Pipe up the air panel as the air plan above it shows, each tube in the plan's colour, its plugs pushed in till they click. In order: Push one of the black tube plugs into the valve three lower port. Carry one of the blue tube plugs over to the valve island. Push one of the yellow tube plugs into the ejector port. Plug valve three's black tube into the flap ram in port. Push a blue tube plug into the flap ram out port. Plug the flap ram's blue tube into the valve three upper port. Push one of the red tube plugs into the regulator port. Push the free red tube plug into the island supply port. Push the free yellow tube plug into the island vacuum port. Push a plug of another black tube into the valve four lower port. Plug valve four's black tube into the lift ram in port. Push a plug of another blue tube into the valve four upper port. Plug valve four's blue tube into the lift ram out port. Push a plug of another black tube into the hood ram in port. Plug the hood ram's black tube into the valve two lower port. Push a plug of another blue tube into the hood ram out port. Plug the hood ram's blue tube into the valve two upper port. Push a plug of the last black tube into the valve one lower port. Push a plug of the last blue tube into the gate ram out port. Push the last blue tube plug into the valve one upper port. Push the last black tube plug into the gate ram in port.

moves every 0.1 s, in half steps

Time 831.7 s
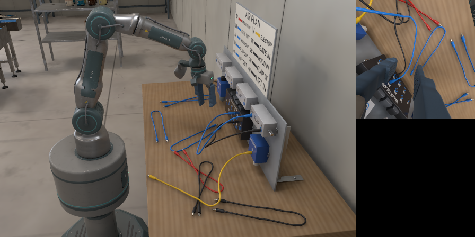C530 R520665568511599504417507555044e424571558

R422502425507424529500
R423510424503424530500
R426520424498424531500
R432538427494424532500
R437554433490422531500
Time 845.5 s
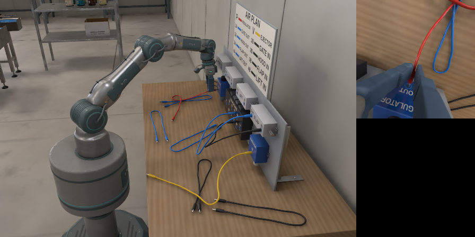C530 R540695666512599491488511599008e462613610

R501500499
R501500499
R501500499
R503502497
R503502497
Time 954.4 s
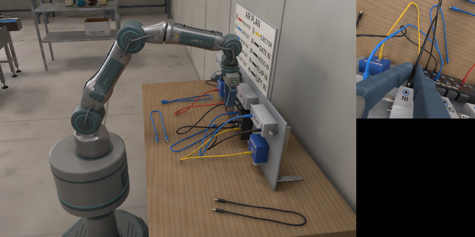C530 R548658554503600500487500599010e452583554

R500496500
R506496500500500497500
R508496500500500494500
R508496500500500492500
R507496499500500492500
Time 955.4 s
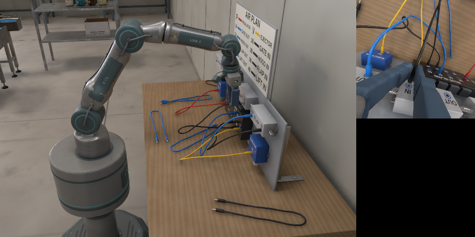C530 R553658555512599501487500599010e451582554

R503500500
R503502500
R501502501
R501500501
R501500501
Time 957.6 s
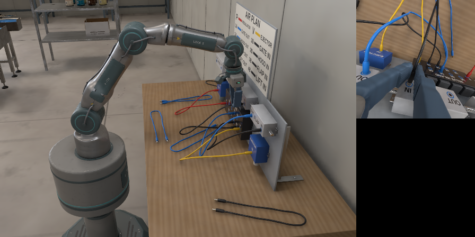C530 R556659555511599501487500599009e454585554

hold
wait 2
R506496500
R508496500
hold
hold
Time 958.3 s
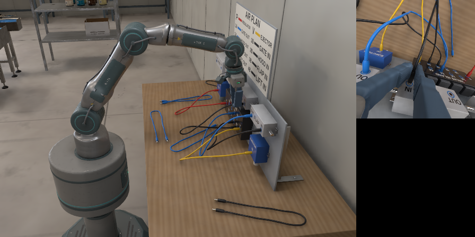C530 R556659555511599501487500599009e455585554

R501496499500500500510
R497496500500500500508
R494496500
R494498500
R489504499
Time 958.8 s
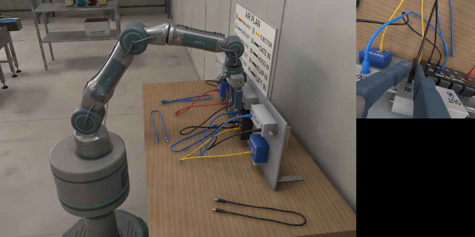C530 R556660555511599501487500599018e454585554

R485512498
R486512496
R490510498
hold
hold
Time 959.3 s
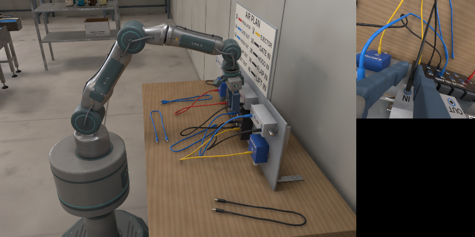C530 R554663555511599501487500599018e452583554

hold
R497498500500500500483
hold
hold
hold
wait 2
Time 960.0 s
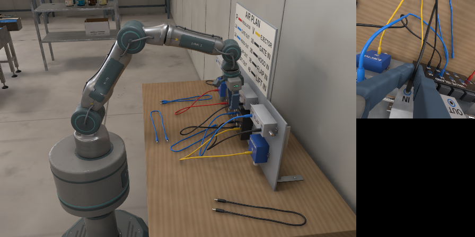C530 R554663555511599501487500599006e452583554

R501496499
R506494500
R510494502
R515494502
R521496503
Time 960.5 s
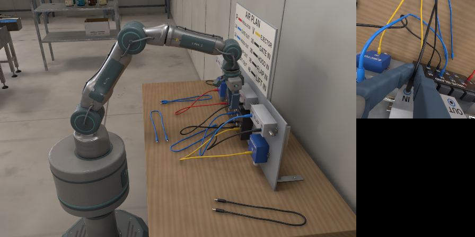C530 R554663555510599501487500599006e454584554

R525496501
R530496503
R530496503
R530496503
hold
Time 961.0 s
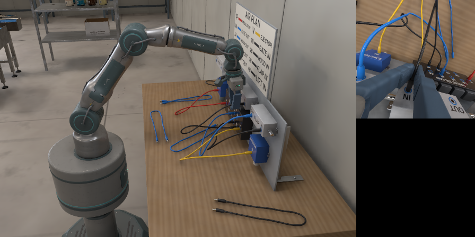C530 R555663555510600501487500599005e456586554

hold
R515496502499500499514
R504496502
R499498501500502500500
R492496500
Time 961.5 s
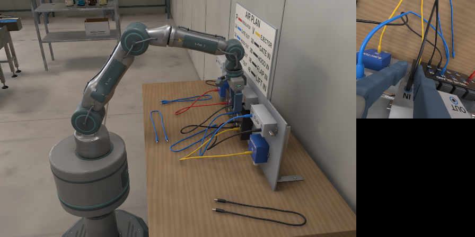C530 R556663555509600501487500599020e455585554

R479482497
R465470497
R441466497
R416470500500498500516
R392486506499494501500
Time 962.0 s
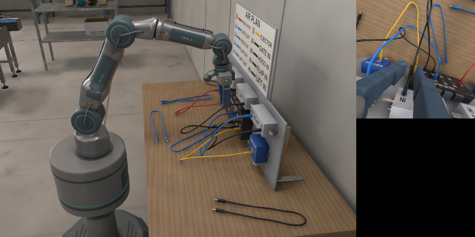C530 R541657555510599501486501599030e443578554

R376504512496490504500
R370514517493484507500
R370518517491478508500
R370522517488476508500
R373530517488476508500
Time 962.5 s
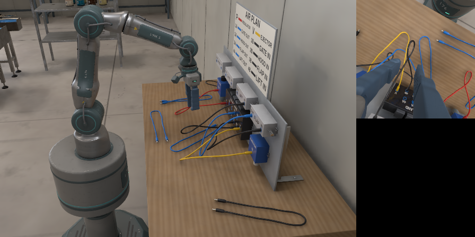C530 R506662559506600494469508595036e415569556

R382548518490476507500
R399568516490478507500
R438592512490478507500
R478608506490480507500
R503608503493484504500
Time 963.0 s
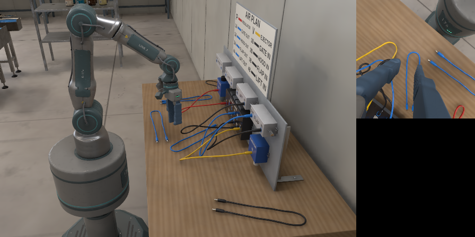C530 R489685561504599485450515585036e407568556

R510594502496490501500
R507574502
R504558502
R501540501
R499524499
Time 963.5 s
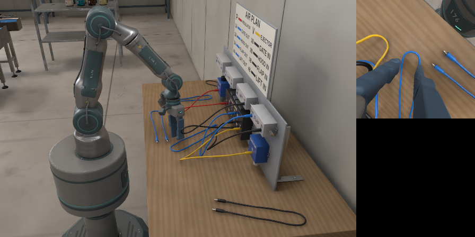C530 R491703562504599483448516584036e423571559

R499512499
hold
hold
hold
R506506489500500500475
R515514478
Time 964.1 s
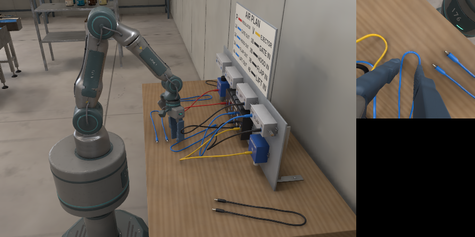C530 R492704561504599484448516584036e425571560

R521524473
R518530475
R509532483
R500528492
R484516488
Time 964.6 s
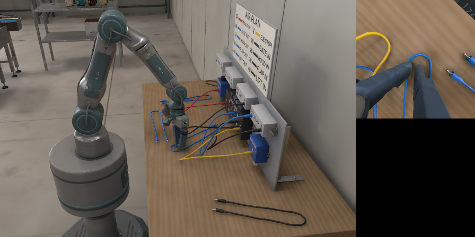C530 R496712556504599484448516584011e434574559

R467504476
R455496462
R450498451
R451498442500498500500
R459498437500496500500
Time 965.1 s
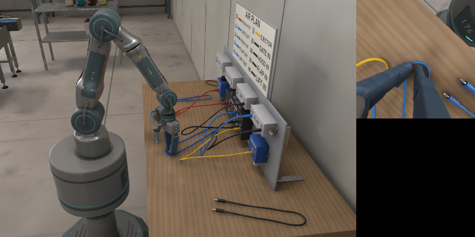C530 R485713545504599484447516583011e427572555

R468498432499492501500
R480498430499488501500
R491498427499482501500
R498498426497476500500
R503498425497474500500
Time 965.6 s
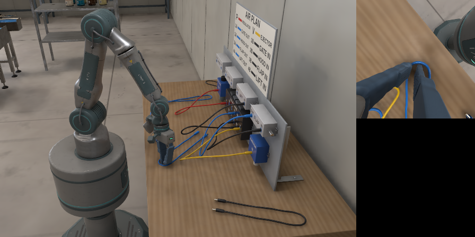C530 R481713526506599485436515575011e424571548

R505498425499474499500
R507498424500474500500
R505498425497474500500
R507498424497474500500
R507498427497474500500
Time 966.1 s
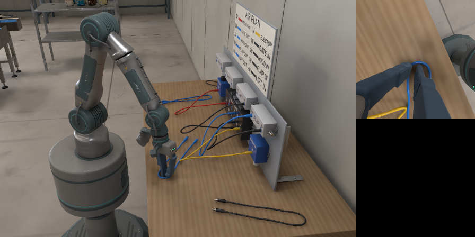C530 R483713506510599487419515557011e426573540

R505498425497474500500
R505500425497472500500
R507498427497472500500
R507498427497474500500
R504498427497474500500
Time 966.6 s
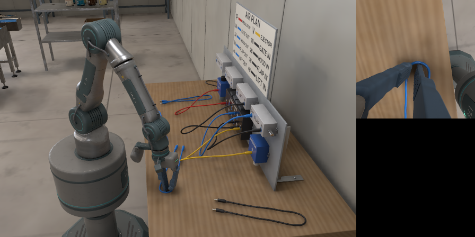C530 R485713485513599490408516535011e429576529

R504498427499474501500
R505498428500474500500
R505498428499474499500
R505498428497478500500
R505498428497482500500
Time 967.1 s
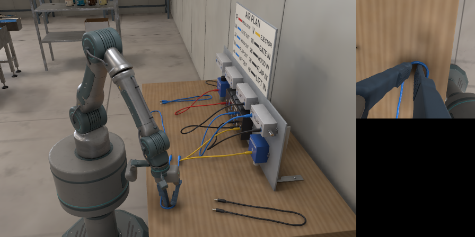C530 R487713465515599493402516512011e432581518

R505496428499488499500
R505490431499492499500
R504470456
R501450483
R499450499
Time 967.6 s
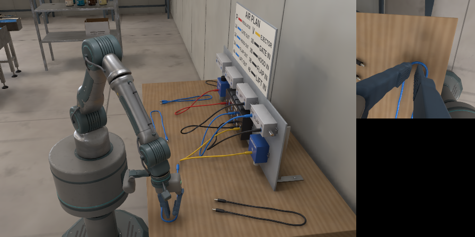C530 R489708451516599495401516505011e432583512

R499464501
R499482501
hold
hold
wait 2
R498498504
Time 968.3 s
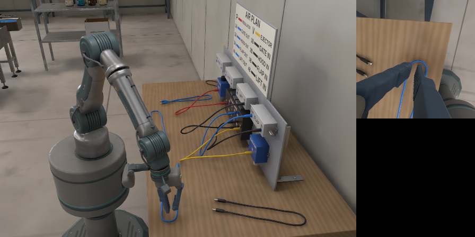C530 R489704451516599494401516505011e430582514

hold
hold
hold
R498478504500500500533
R499456511
R502440538500498506500
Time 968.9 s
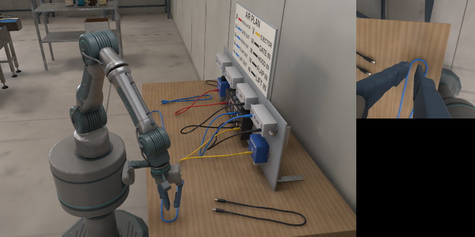C530 R489699452516599494401516505025e429580516

R505438568501496513500
R509450602503494524500
R508470625505492533500
R508486635505490539500
R507496636505490541500
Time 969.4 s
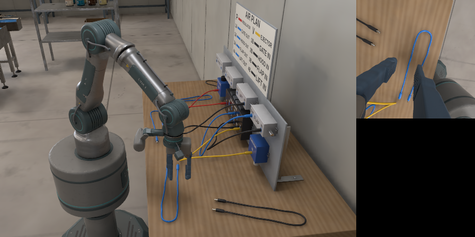C530 R491689479492600496400492499044e430576531

R508504635505490541500
R509512632504492537500
R507524618503494530500
R505536598502496523500
R504548567504498513500
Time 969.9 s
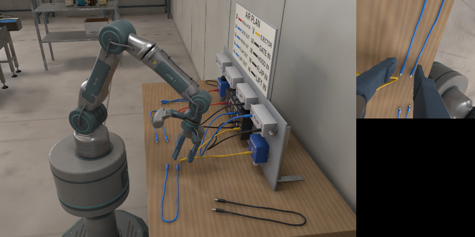C530 R493694511463593495408462493044e443579539

R502552538
R499542517503500500500
R498528507
R499514501
R499506501
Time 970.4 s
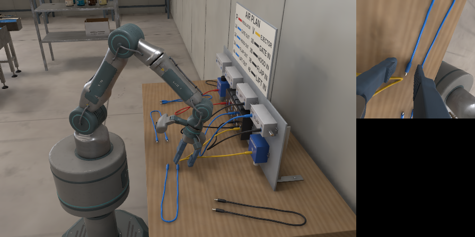C530 R493703516461592496409460492044e449583539

R499500501
hold
hold
R494508500500508500467
R492516500500514500500
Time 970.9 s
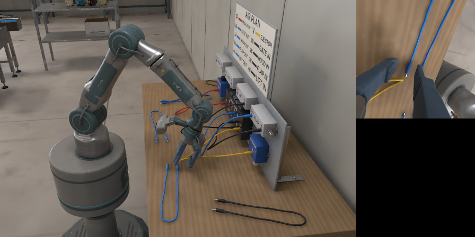C530 R493705516460592498408460495037e449583539

R492520500500514500500
R494518500500508497500
R496518501500504497500
R497518500
R499516501
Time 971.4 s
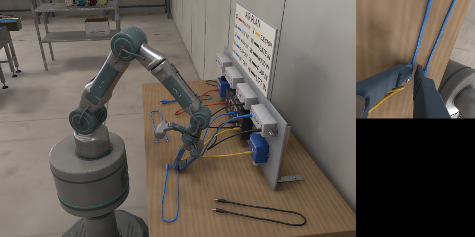C530 R492711516461592500408461500011e452585537

R499514501
hold
hold
hold
R499500501
R499504501499500501500
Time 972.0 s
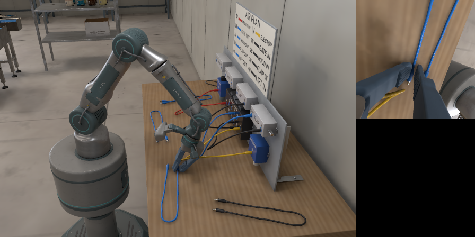C530 R492712516461592500408461500011e453586536

R499506501
R499508501
R499508501
R497510503
R497510503500500500495
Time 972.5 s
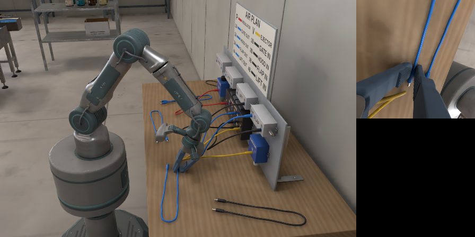C530 R492714516461592500408461500011e454586536

R497508503
hold
hold
hold
hold
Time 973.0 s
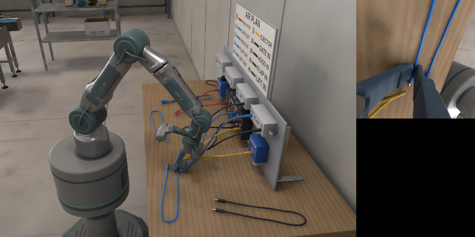C530 R492714516461592500408461500008e454587536

R497500503
R497488503
R497476503
R499464501500500500500
R499466501
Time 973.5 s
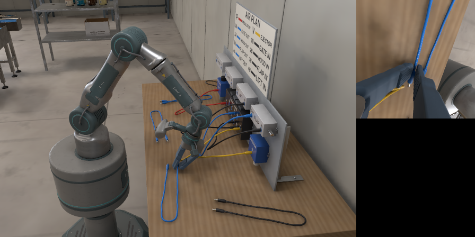C530 R492709516461592500408461500008e452585537

R499474501
R499484501
hold
hold
hold
R499476501
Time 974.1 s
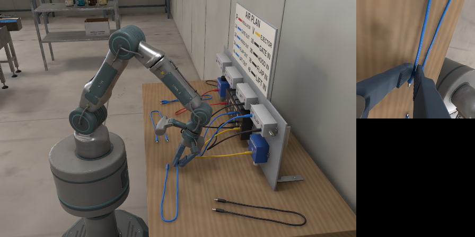C530 R492706516461592500408461500008e450584538

R498454504500504500500
R502430514500518497500
R504416523499536496500
R507418529499554493500
R507430532499566490500
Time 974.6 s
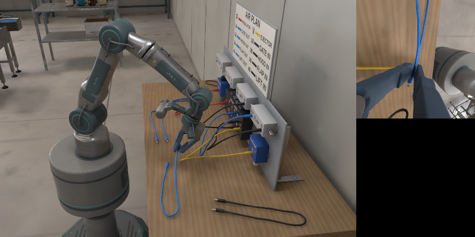C530 R493689520465593509410464523008e440578540

R508440527498570489500
R507446526496572490500
R507450523496572490500
R507452523493570490500
R509452522492570491500
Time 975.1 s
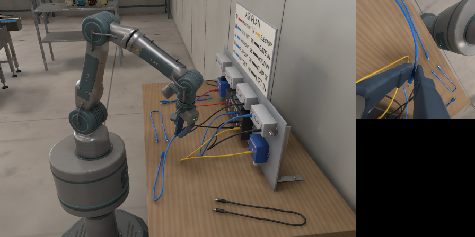C530 R496674527485597521441474577008e425572544

R509452522490570492500
R509450522489570494500
R509448525488568495500
R513444529486568496500
R516444536483566496500
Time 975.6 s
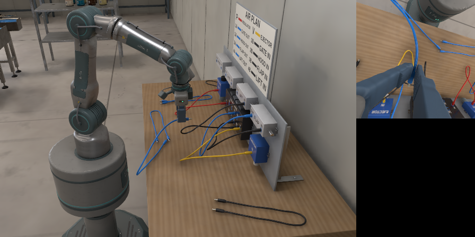C530 R499661533502599514500486599008e411569551

R530444554479552497500
R541452573476534500500
R554480586474506501500
R559510587474480501500
R561534583474468501500
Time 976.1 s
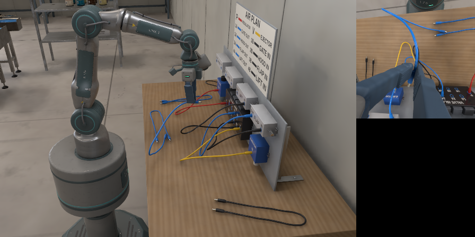C530 R511654552504599489519510598008e416569555

R561548577473464500500
R560556573473464497500
R561558571475466496500
R567560563480472496500
R575560551485480495500
